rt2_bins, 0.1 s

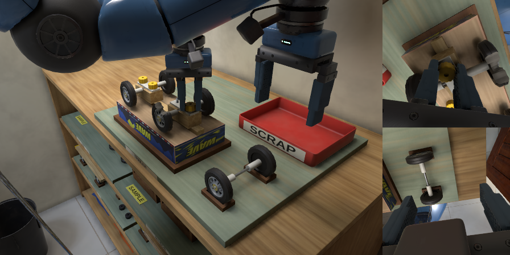R 562 -346 1025, 0 0 -100, 4 -100 0, 94. L 526 -115 947, 0 0 -100, -80 59 0, 25. Base. Camera 190 -614 1248, 48 71 -52, 82 -57 -3

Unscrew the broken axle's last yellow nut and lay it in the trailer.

0 128 128 128 128 128 128 0 128 128 128 128 128 170 204 128 128 128
